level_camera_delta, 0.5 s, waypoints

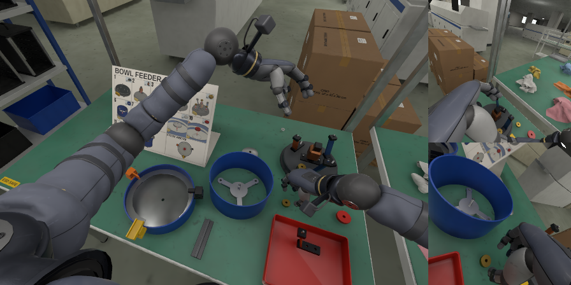R 237 560 285, 1 100 1, -42 0 91, 23, tips 15 21 124, 15 74 126, 6 44 74, -10 40 66, -21 40 59. L 202 288 396, 55 66 -51, -71 4 -71, 78, tips 15 -1 124, 23 -93 125, 7 -94 125, -10 -41 66, -21 -39 60. Base. Head 20 48. Camera 1439, 0 74 67, 100 0 0

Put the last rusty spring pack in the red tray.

R500500500500500500499t500500500i500500500m500499500r500500500l499500500 L568601561554509552476t500485500i500511500m500515500r500501500l500499500 B500500500
